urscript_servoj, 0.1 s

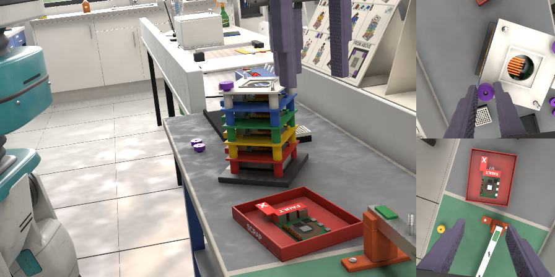R joints 105 29 -101 55 103 -95 90, 601 -265 249, 0 0 -100, 91 42 0, 64. L joints 92 5 -82 45 86 -97 134, 600 67 194, 0 0 -100, -100 -6 0, 25. Torso joints 384. Base. Camera 510 -901 379, -7 95 -30, 99 4 -11
servoj([1.8331, 0.5083, -1.7574, 0.9599, 1.7910, -1.6526, 1.5769]) # right
rq_move(128) # right
servoj([1.5982, 0.0790, -1.4363, 0.7879, 1.4955, -1.6886, 2.3344]) # left
rq_move(205) # left
set_torso([0.384])
set_base([0.000, 0.000, 0.0000])

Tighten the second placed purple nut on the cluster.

servoj([1.5980, 0.0788, -1.4355, 0.7879, 1.4947, -1.6890, 2.2948]) # left
rq_move(214) # left
